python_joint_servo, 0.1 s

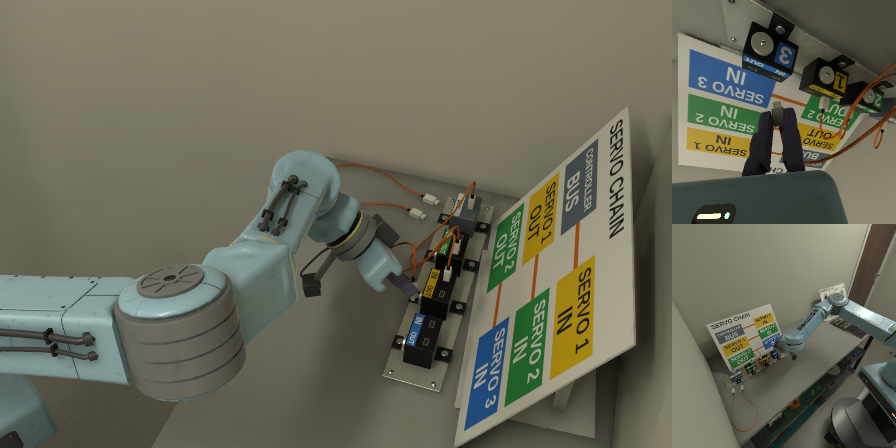R joints 63 76 74 104 -153 93 44, 621 -288 104, 40 -57 -72, 47 80 -37, 12. Torso joints 542. Camera 96 -732 855, 49 54 -69, 74 -68 -1
arm.servo_j([1.096, 1.329, 1.284, 1.809, -2.668, 1.620, 0.777])
arm.gripper.move(0.012)
torso.move(0.542)

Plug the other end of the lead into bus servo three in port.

arm.servo_j([1.090, 1.396, 1.330, 1.761, -2.769, 1.743, 1.066])
arm.gripper.move(0.000)
